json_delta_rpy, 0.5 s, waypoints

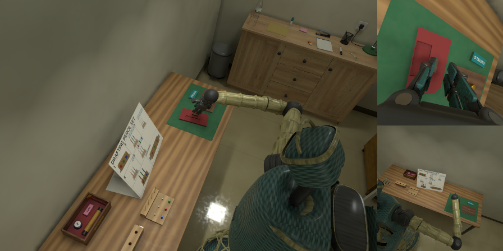R 572 -692 83, 33 -31 -89, 3 -94 33, 29. Base. Camera 351 550 1315, 14 -65 -74, -93 -34 13

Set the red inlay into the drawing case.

{"arm": {"position": {"x": 10.4, "y": -11.3, "z": -55.0}, "rotation": {"roll": 18.6, "pitch": 19.3, "yaw": 3.7}}, "base": {"forward": 0.0, "left": 0.1, "turn_left": 0.0}}
